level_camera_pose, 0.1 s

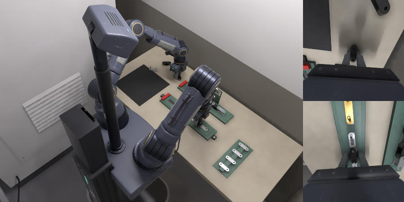R 264 1196 814, 1 100 0, 73 0 68, 30. L 177 1210 1158, 0 100 0, 69 0 72, 17. Base. Camera 1225, 1 78 62, 100 -1 0
R566799454501600500573500568030 L544803540500600500569500572017 B500500500

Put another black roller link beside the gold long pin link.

R566797453 L544802540500600500570500572000
